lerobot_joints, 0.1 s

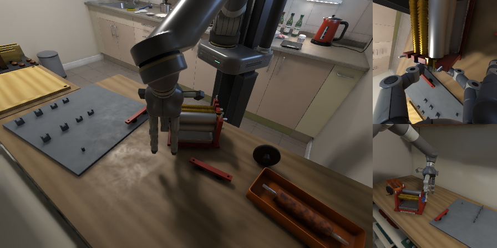R joints -51 53 -26 74 -26 103 -62, 523 267 122, -29 -44 -85, 46 71 -53, 50, tips 0 -38 176, 30 124 158, 0 35 178, -30 122 160. Torso joints 791. Base. Camera 745 682 480, -45 -62 -65, -84 54 7
{"j1.pos": -51.2, "j2.pos": 52.7, "j3.pos": -26.2, "j4.pos": 74.3, "j5.pos": -25.7, "j6.pos": 103.3, "j7.pos": -62.1, "grip.pos": 33, "thumb_x.pos": 0.0, "thumb_y.pos": -37.6, "thumb_z.pos": 175.7, "index_x.pos": 30.3, "index_y.pos": 123.7, "index_z.pos": 157.9, "middle_x.pos": 0.0, "middle_y.pos": 35.3, "middle_z.pos": 177.9, "ring_x.pos": -30.3, "ring_y.pos": 121.7, "ring_z.pos": 159.7, "t1.pos": 790.8, "forward.pos": 0.0, "left.pos": 0.0, "turn_left.pos": 0.0}

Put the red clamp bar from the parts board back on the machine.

{"j1.pos": -51.2, "j2.pos": 50.2, "j3.pos": -26.1, "j4.pos": 75.4, "j5.pos": -24.7, "j6.pos": 101.8, "j7.pos": -61.7, "grip.pos": 33, "thumb_x.pos": 0.0, "thumb_y.pos": -37.8, "thumb_z.pos": 175.6, "index_x.pos": 30.3, "index_y.pos": 124.1, "index_z.pos": 156.7, "middle_x.pos": 0.0, "middle_y.pos": 35.7, "middle_z.pos": 177.8, "ring_x.pos": -30.3, "ring_y.pos": 125.7, "ring_z.pos": 156.7, "t1.pos": 790.9, "forward.pos": 0.0, "left.pos": 0.0, "turn_left.pos": 0.0}
